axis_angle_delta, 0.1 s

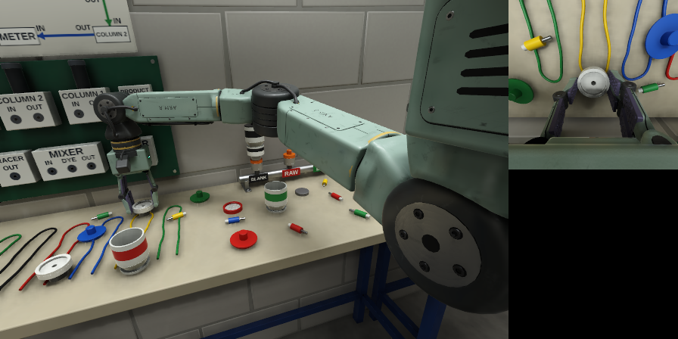R 727 382 35, 0 0 -100, 2 100 0, 50. Base. Camera 109 229 316, 91 -24 -35, -28 -96 -7

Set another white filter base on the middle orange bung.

position: 0.0 0.0 0.0; gripper: 4.5
base: 0.0 0.0 0.0
